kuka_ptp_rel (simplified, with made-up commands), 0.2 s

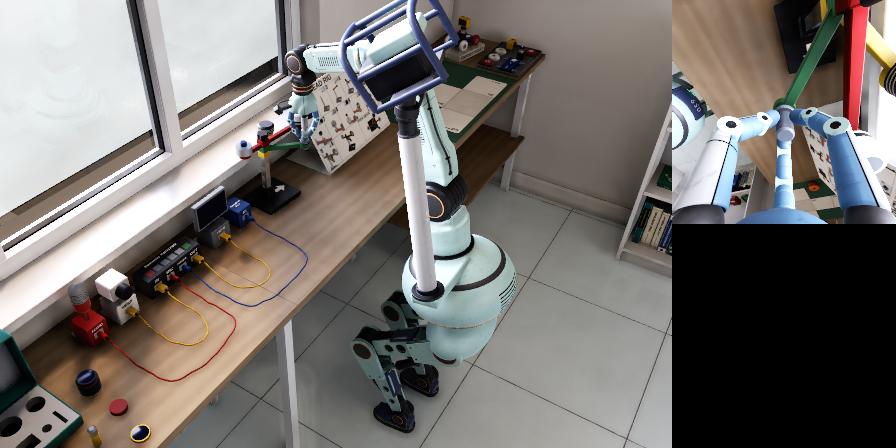R joints 2 5 91 0 72 49, 447 -13 241, 0 -1 -100, 64 -77 1, 15, tips 0 -14 146, 13 8 147, -14 8 146. Torso joints 145. Base. Camera -617 1392 1309, 43 -64 -63, -83 -56 0

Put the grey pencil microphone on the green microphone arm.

PTP_REL {A1 -0.12, A2 0.02, A3 0.60, A4 -0.03, A5 -0.61, A6 0.12}
GRIP(0.4)
